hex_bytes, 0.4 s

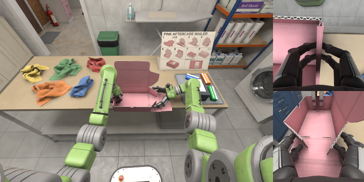R 119 656 455, -88 47 -6, -7 0 100, 123, tips 18 -71 146, 18 68 147, -18 52 146, -18 -56 146. L -143 656 438, 0 100 0, -100 0 -1, 3, tips 19 10 141, 18 -9 141, -18 -9 141, -18 9 142. Base. Head -3 52. Camera 1506, 0 78 62, 100 0 0

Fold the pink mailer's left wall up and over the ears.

81A7E67BB7A281582F2E17FD83E81280076581F80079C7FF8008788087FC8028008028077FDFFF800800800800800800800800800800800800800800800800800
